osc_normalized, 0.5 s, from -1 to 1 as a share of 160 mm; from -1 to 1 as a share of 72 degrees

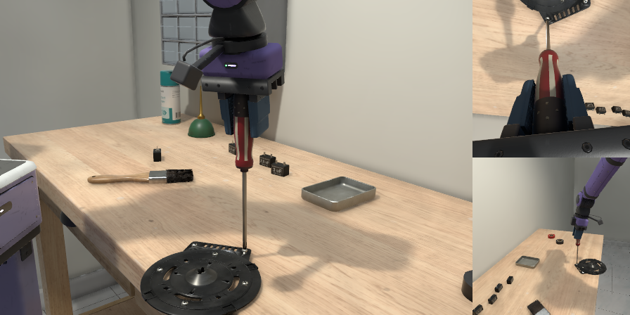R 775 92 200, 8 17 -98, -94 35 -2, 27. Camera 836 -494 331, -12 95 -29, 99 13 1

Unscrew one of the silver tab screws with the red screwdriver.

[-0.032, -0.003, -0.001, -0.009, 0.002, 0.796, 0.63]
